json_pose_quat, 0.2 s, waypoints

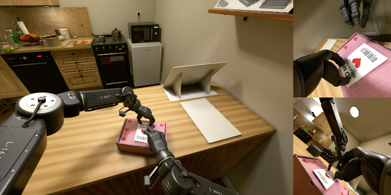R 423 -31 987, 71 22 -67, 65 18 74, 22, tips 13 22 104, 20 56 105, 5 57 105, -8 34 55, -18 33 50. L 541 -26 927, 0 -1 -100, 22 98 -1, 38, tips 11 -15 104, 20 -65 105, 5 -65 105, -8 -34 56, -18 -32 50. Base. Head -4 39. Camera 137 -6 1437, 78 -5 -63, -7 -100 0
{"right": {"position": [0.423, -0.031, 0.987], "rotation": [0.238, 0.548, 0.732, 0.328], "gripper": 0.022, "thumb": [0.013, 0.022, 0.104], "index": [0.020, 0.056, 0.105], "middle": [0.005, 0.057, 0.105], "ring": [-0.008, 0.034, 0.055], "little": [-0.018, 0.033, 0.050]}, "left": {"position": [0.541, -0.026, 0.927], "rotation": [0.002, 0.109, 0.994, -0.004], "gripper": 0.038, "thumb": [0.011, -0.015, 0.104], "index": [0.020, -0.065, 0.105], "middle": [0.005, -0.065, 0.105], "ring": [-0.008, -0.034, 0.056], "little": [-0.018, -0.032, 0.050]}, "base": [0.000, 0.000, 0.000], "head": [-0.067, 0.680]}

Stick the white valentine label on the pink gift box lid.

{"right": {"position": [0.445, -0.073, 1.015], "rotation": [0.239, 0.548, 0.731, 0.328], "index": [0.019, 0.056, 0.105]}, "left": {"position": [0.541, -0.025, 0.922], "rotation": [0.000, 0.110, 0.994, -0.001], "thumb": [0.011, -0.016, 0.104], "middle": [0.006, -0.067, 0.107], "ring": [-0.008, -0.033, 0.056], "little": [-0.017, -0.032, 0.049]}}
